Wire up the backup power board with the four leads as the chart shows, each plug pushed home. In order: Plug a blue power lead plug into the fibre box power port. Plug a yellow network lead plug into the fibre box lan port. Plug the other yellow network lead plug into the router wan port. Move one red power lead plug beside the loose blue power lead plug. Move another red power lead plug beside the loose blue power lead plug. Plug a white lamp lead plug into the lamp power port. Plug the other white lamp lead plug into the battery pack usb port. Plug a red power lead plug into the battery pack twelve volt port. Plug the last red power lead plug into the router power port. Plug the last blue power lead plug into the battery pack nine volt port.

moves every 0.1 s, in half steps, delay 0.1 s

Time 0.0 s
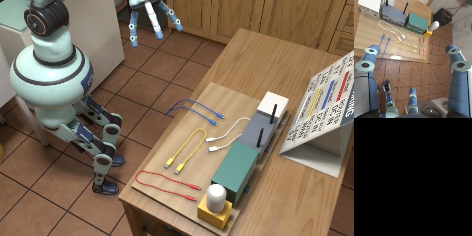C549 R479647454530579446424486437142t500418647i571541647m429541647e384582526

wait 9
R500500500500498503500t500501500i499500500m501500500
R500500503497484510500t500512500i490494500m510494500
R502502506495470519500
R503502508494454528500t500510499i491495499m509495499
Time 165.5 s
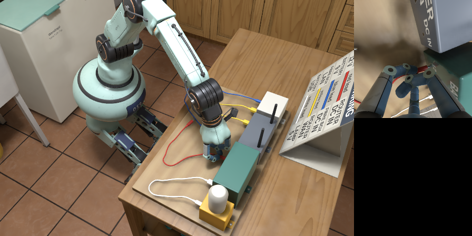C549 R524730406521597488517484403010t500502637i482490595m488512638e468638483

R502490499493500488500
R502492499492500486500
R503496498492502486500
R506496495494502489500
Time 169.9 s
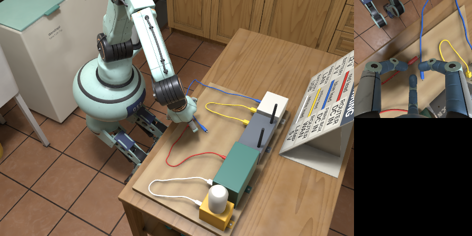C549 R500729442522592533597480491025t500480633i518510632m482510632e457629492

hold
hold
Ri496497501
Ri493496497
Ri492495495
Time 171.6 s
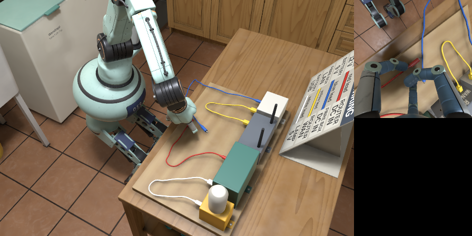C549 R499730442522592533598480491017t500480633i492495608m482510632e458630492

R505510503498486501500i496498495
R505510503501488502500i496498495
R503510500500492500500i496498495
R500510500500496500500i496498495
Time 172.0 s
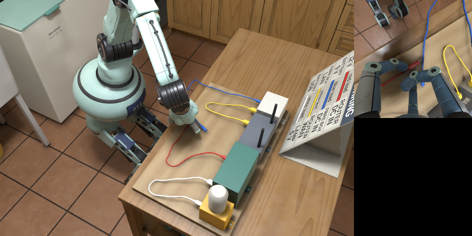C549 R500732443518592535598481501021t500480633i487493602m482510632e459631490

R500510500i496498495
R500512500i497498495
R500510500
Ri499499498
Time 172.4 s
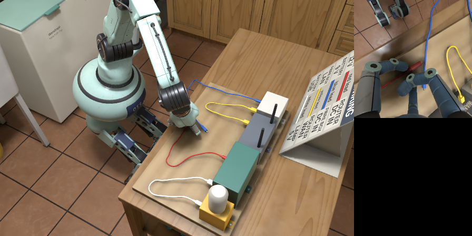C549 R500735443517592535598481501024t500480633i483491596m482510632e460632489

R500502500
R500504500
R500504500
R500504500
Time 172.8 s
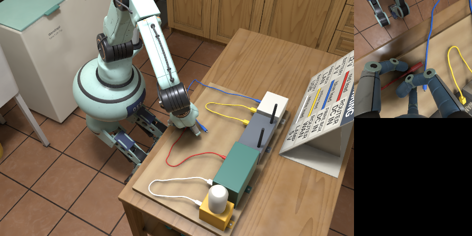C549 R500735443517592535598481501024t500480633i483490595m483510632e460632489

R500500500
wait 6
R500498500
hold
hold
hold
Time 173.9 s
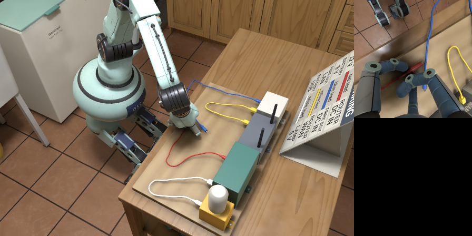C549 R500735443517592535598481501024t500480633i483490595m483510632e460632489

Rt500505505m504497501
hold
Rt500506503m504497501
Rt500506502m504497501
Rt500507502m505498501
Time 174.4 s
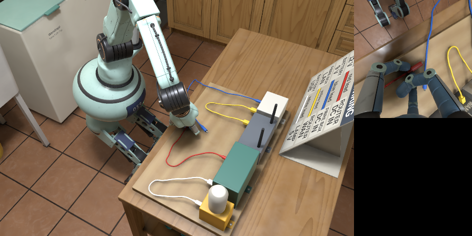C549 R500735443517592535598481501017t500486637i483490595m486508634e460632489

Rt500508500m505498500
Rt500510497m506497499
Rt500513493m505496499
Rt500513492m505494499
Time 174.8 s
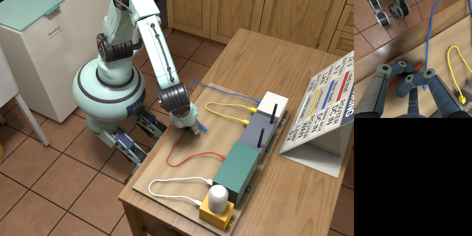C549 R500735443517592535598481501010t500495637i483490595m490508636e460632489

Rt500513492m505492497
Rt500513492
hold
Rt500513491
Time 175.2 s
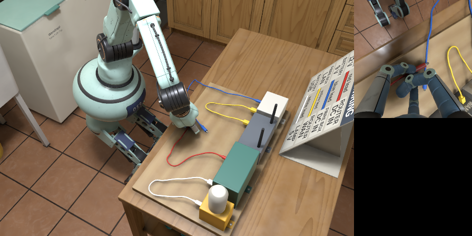C549 R500735443517592535598481501008t500499637i483490595m490510637e460632489

hold
R503486500
R504462499
R508446494497512505500
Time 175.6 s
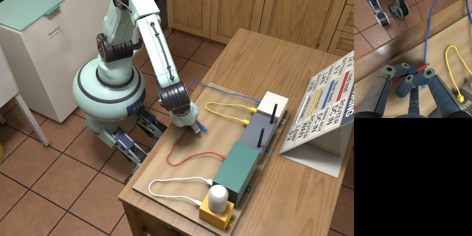C549 R500733443517592535598481501008t500500637i483490595m489511638e460631489

R513440490494532512500
R520446487491544515500
R526454482490552516500
R531466478490556513500
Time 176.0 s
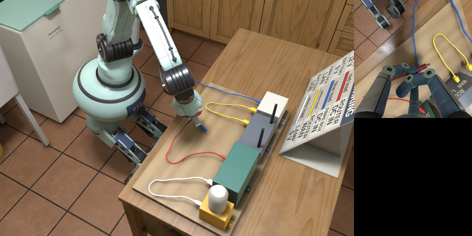C549 R504721440517595526597489478008t500500637i483490595m489511638e458628495

R536472474490558510500
R542484472491558507500
R542494472491558505500
R543504471490558500500
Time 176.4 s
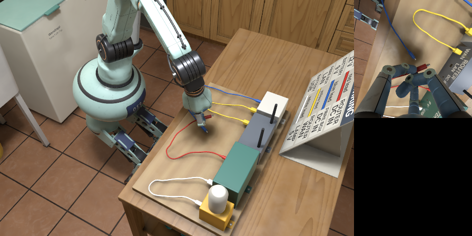C549 R512716434518598512579493439008t500500637i483490595m489511638e458627498

R540512470490558497500
R540520473492558496500
R537528476492558493500
R534534478493556488500
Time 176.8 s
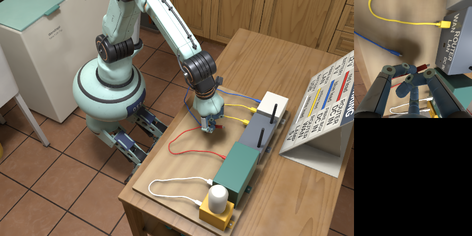C549 R521719427521598497546488412008t500500637i483490595m489511638e461629497

R532540479494554487500
R528540483497536490500
R522536485
R512524493
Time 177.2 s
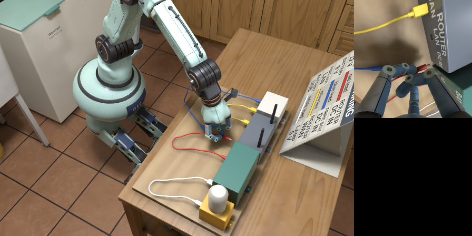C549 R528727423526596487515483403008t500500637i483490595m489511638e464630495

hold
R500502500
hold
hold
R510498497501500504500
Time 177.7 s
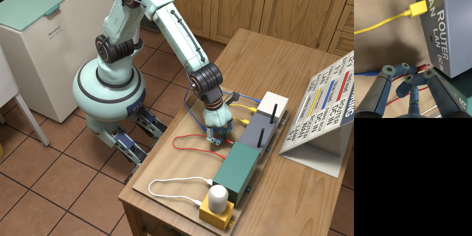C549 R529729422526596486515482403008t500500637i483490595m489511638e465632493

R523496494503502510500
R523498494502502509500
R512500496501500504500
hold
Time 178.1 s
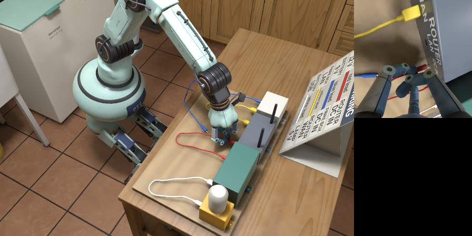C549 R532729421521597487515484402008t500500637i483490595m489511638e468634491

R502498499
R502500499
R502502499
hold
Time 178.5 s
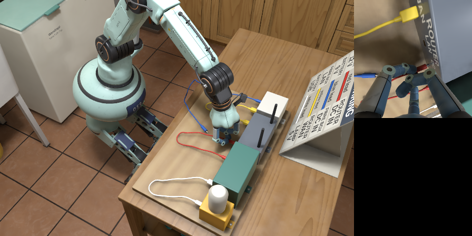C549 R532729421521597488515485402008t500500637i483490595m489511638e469635491

R500502497
hold
R499504498
R499504498
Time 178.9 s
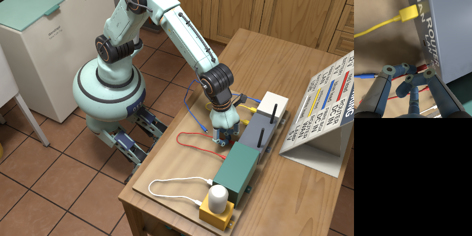C549 R532729420521597488515484402008t500500637i483490595m489511638e469635491

hold
R500502497
R500504497
hold
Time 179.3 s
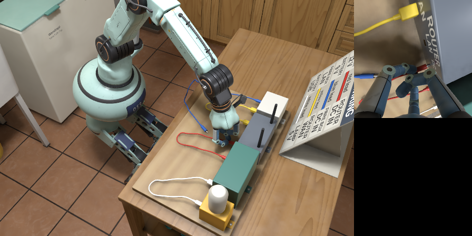C549 R532730420521597488515484402008t500500637i483490595m489511638e469635490

R499504498
R500500500
R503496500
R504496502
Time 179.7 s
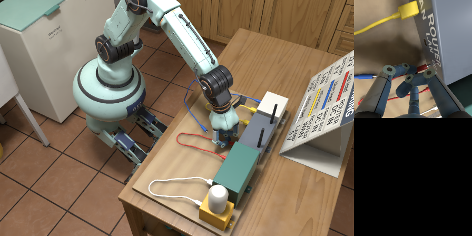C549 R532730420521597488515484402008t500500637i483490595m489511638e469635490

R504498499
hold
hold
hold
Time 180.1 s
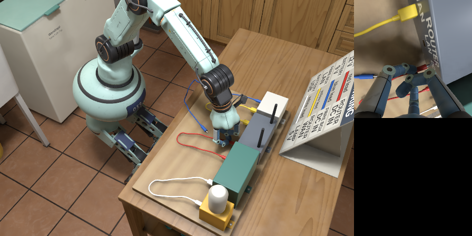C549 R533730420521597488515485402008t500500637i483490595m489510638e469635490

R502496499496500495500
R503492500494500489500
R503490500492500486500
R503494498492500486500
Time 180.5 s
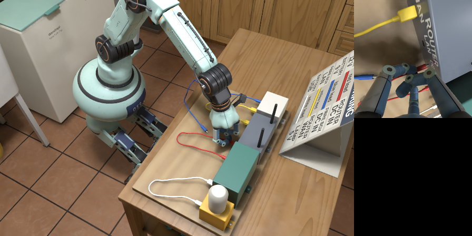C549 R533729420524596486515482403008t500500637i483490595m488510638e468634491

R505498496492500486500
R506498495
R508498494
R508500494
